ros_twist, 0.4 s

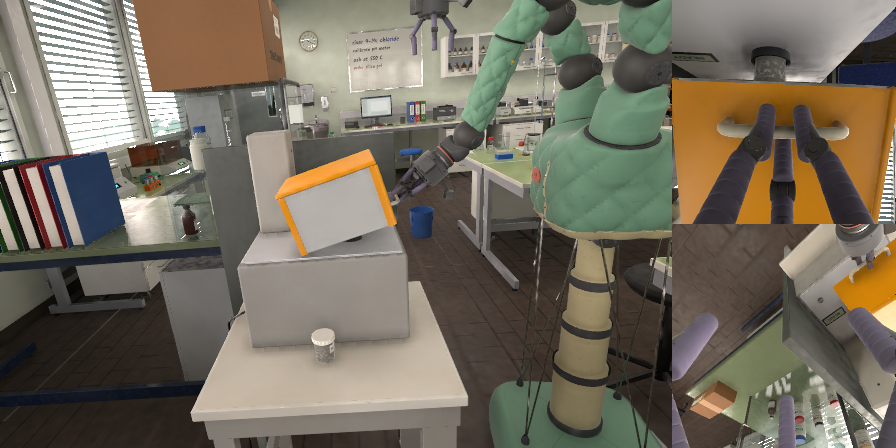R 491 44 736, 0 0 -100, 0 100 0, 102. L 602 225 370, 78 13 -62, -45 80 -39, 17. Camera 557 1257 646, 20 -93 -31, -98 -18 -9

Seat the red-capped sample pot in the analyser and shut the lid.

right_twist: {linear: {x: 0.003, y: 0.001, z: -0.001}, angular: {x: 0.00, y: 0.00, z: 0.00}}
right_gripper: {position: 0.102}
left_twist: {linear: {x: -0.021, y: -0.004, z: -0.101}, angular: {x: 0.02, y: -0.10, z: 0.00}}
left_gripper: {position: 0.001}
